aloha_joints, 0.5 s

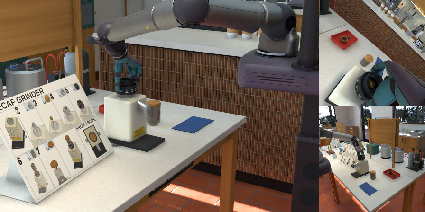R joints -56 80 -69 78 -143 -71 -87, 569 74 208, -1 1 -100, -14 -99 -1, 88, tips 15 -5 124, 23 98 125, 7 99 125, -10 40 66, -22 39 60. Torso joints 846. Base. Camera -216 1616 675, 37 -88 -30, -92 -39 1
[-0.981, 1.394, -1.212, 1.364, -2.502, -1.231, -1.526, 0.92, 0.015, -0.005, 0.124, 0.023, 0.098, 0.125, 0.007, 0.099, 0.125, -0.010, 0.040, 0.066, -0.022, 0.039, 0.060, 0.846, 0.000, 0.000, 0.000]

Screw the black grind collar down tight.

[-1.079, 1.182, -1.066, 1.745, -2.446, -0.490, -2.349, 0.74, 0.015, 0.008, 0.124, 0.023, 0.086, 0.125, 0.007, 0.087, 0.125, -0.010, 0.040, 0.066, -0.022, 0.040, 0.059, 0.847, 0.000, 0.000, 0.000]
